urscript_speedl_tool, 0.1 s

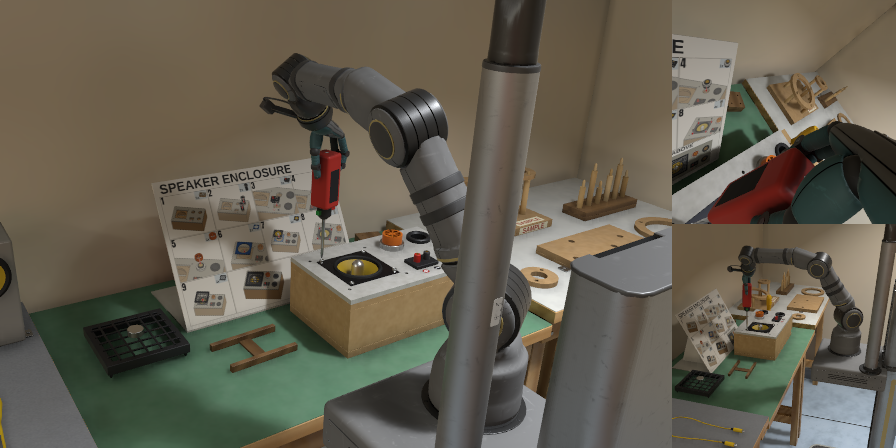R 1 408 1256, 0 100 -1, 65 1 76, 36, tips 11 12 105, 19 61 105, 5 62 105. Base. Camera 729, 2 38 92, 100 -5 0

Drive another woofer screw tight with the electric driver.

speedl(in_tool([0.000, 0.000, 0.000, 0.00, 0.00, 0.00]), a=5)
rq_move(188)
set_thumb([0.000, 0.000, 0.000])
set_index([0.000, 0.000, 0.000])
set_middle([0.000, 0.000, 0.000])
set_base([0.000, 0.000, 0.00])
